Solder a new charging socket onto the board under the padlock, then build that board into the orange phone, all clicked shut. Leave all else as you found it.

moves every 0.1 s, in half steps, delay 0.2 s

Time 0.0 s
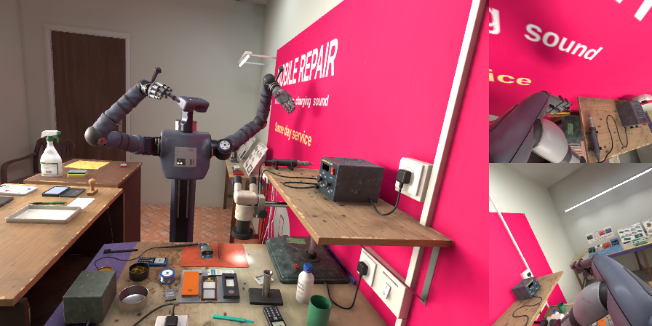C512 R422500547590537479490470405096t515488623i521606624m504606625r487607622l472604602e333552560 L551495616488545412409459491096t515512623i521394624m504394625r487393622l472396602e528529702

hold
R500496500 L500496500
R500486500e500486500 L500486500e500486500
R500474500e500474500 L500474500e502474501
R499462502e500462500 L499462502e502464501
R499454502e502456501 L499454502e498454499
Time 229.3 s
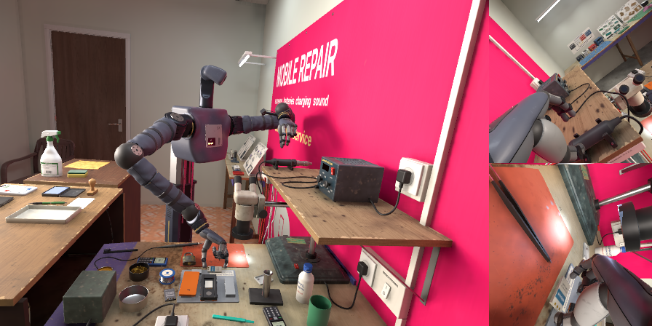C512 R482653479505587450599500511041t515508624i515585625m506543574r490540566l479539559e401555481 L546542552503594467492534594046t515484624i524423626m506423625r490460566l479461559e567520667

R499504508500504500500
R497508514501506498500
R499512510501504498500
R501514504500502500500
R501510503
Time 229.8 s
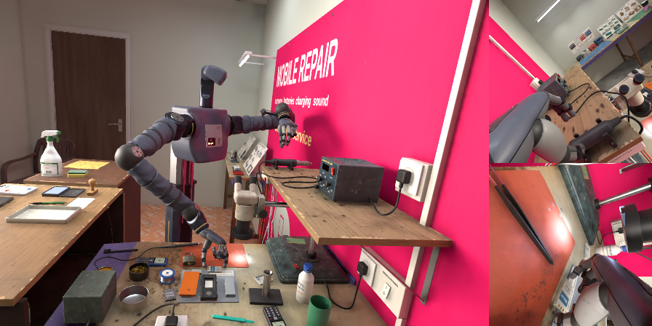C512 R482654481504587450600499508041t515508624i515585625m506543574r490540566l479539559e401556481 L546542552503594467492534594046t515484624i524423626m506423625r490460566l479461559e567520667

hold
hold
Rt500505500i500496500
Ri500495500
Rt501505500
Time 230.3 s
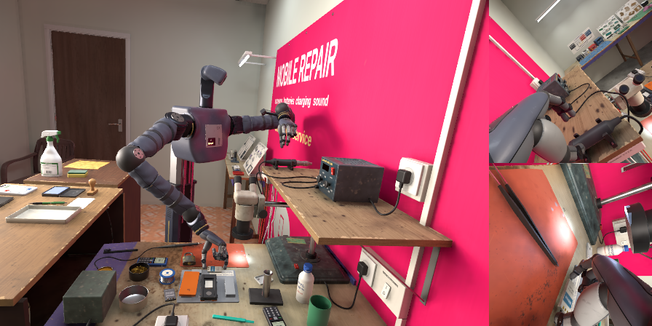C512 R482656482504587450600500508040t514509624i515585625m506543574r490540566l479539559e402557482 L546542552503594467492534594046t515484624i524423626m506423625r490460566l479461559e567520667

Rt501504500i500495500
Ri500495500
Rt501503500i500495500
Rt501500500i500499500
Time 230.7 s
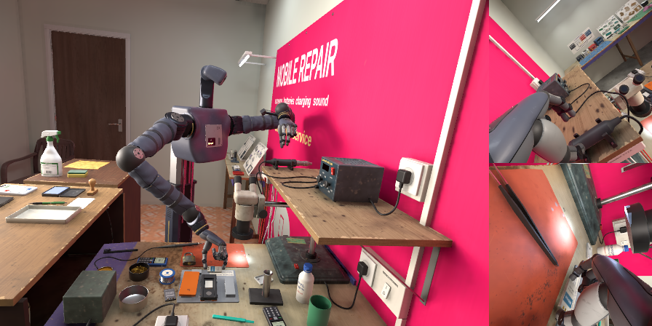C512 R482656482504587450600500508033t514513624i515579626m506543574r490540566l479539559e402557482 L546542552503594467492534594046t515484624i524423626m506423625r490460566l479461559e567520667

Rt501507499i501494499m500500499r500500499
Rt501513498i501488498m500500497r500500497l500500497
Rt502516498i502484498
Rm500500497r500500497
Rt502517498i502483498m500500497r500500497l501501498
Rt501517498m500500497r500500497l501501498
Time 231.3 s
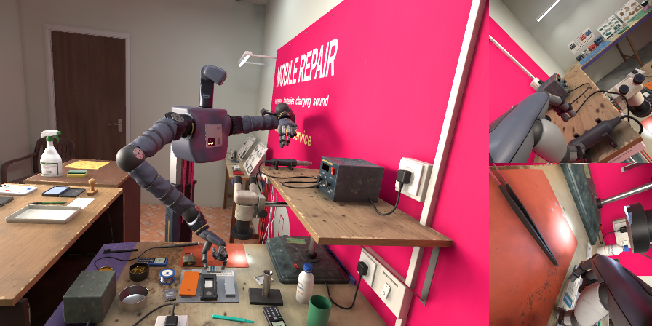C512 R482656481504587450600500508031t514515624i515577625m506543571r490540564l479539557e402557482 L546542552503594467492534594046t515484624i524423626m506423625r490460566l479461559e567520667

Rm500500497r500500497l501501498
Rm500500497r500500497l500500498
R500498500
R498486499m500500497r500501497l500500498
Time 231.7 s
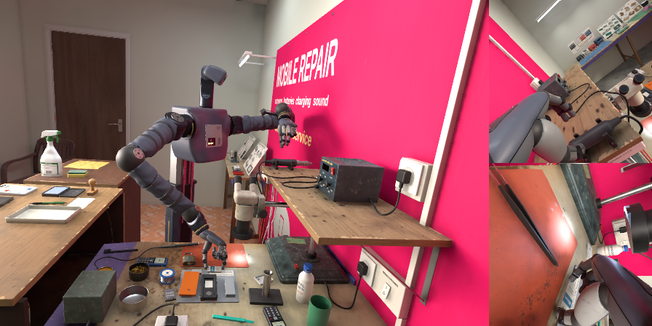C512 R482655482504587450600500508030t515515624i515577626m506543568r490540560l479540554e402557482 L546542552503594467492534594046t515484624i524423626m506423625r490460566l479461559e567520667

R499470497500498500500
R496456492499488502500
R494452487501478504500m500501498r499501499l500501499
R492456480501472503500
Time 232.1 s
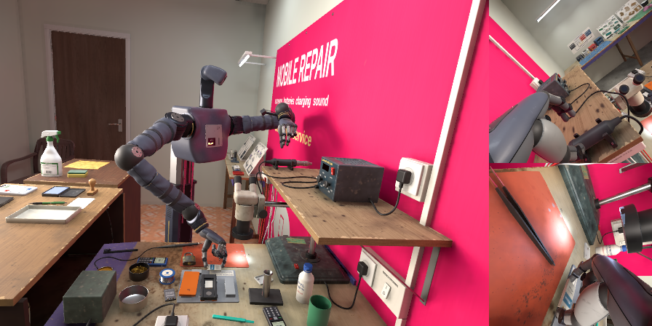C512 R482651481505587450600500509030t515515624i516577626m506543564r491541557l479540552e399553481 L546542552503594467492533594046t515484624i524423626m506423625r490460566l479461559e567520667

R489464475501466503500
R487476470501464503500m500501499r500501499l500501499
R490486467500466500500
R492496468501466498500
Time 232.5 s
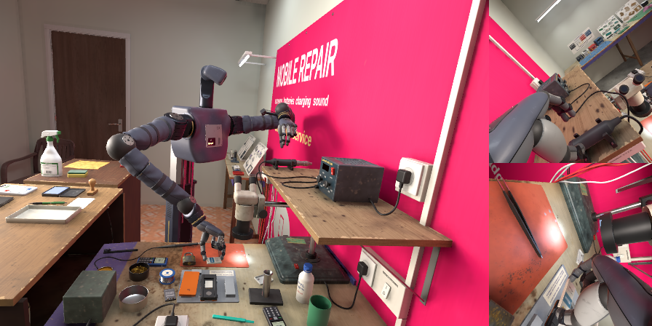C512 R480642477514587453595502532031t515515624i516577626m506544563r490542557l478541551e392544482 L546542552503594467492534594046t515484624i524423626m506423625r490460566l479461559e567520667

R490502467501466498500
R492504468501464498500
R494506468501464498500
R493508470501466498500
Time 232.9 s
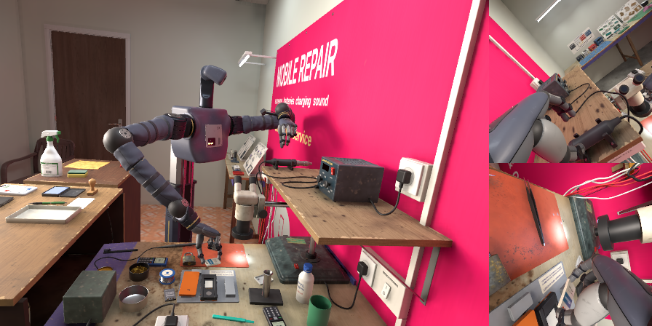C512 R478642470527587458583501555031t515515624i516577626m506545562r490543556l478542551e393541481 L546542552503594467492534594046t515484624i524423626m506423625r490460566l479461559e567520667

R494510473500466500500
R496508475500466500500
R496506475500466500500
R495504477501466498500
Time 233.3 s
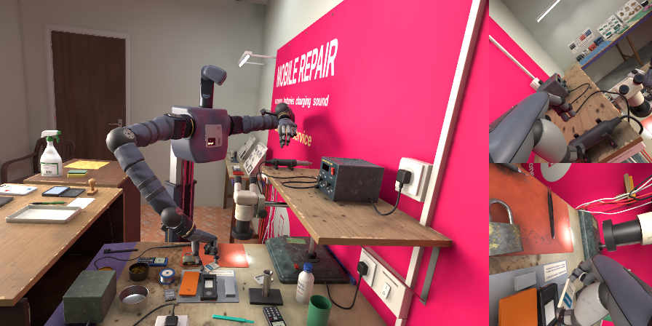C512 R478643464538586467566500575031t515515624i516577626m506545562r490543556l478542551e397543480 L546542552503594467492534594046t515484624i524423626m506423625r490460566l479461559e567520667

R498502480503464499500
R498502482502464501500
R499502483500466500500
R499502483500466500500
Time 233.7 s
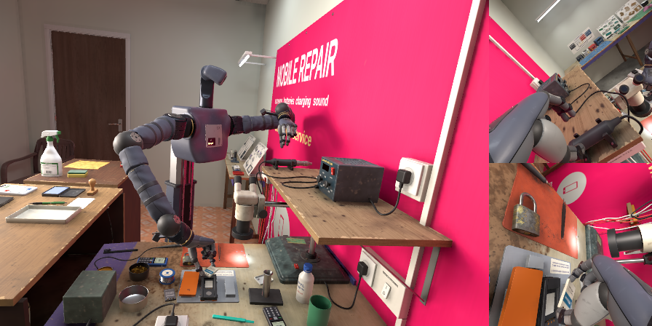C512 R477644459546586479544499590031t515515624i516577626m506545562r490543556l478542551e405545478 L546542552503594467492534594046t515484624i524423626m506423625r490460566l479461559e567520667

R499502485501466503500
R500502487501466503500
R500504487502466501500
R499508489500466500500
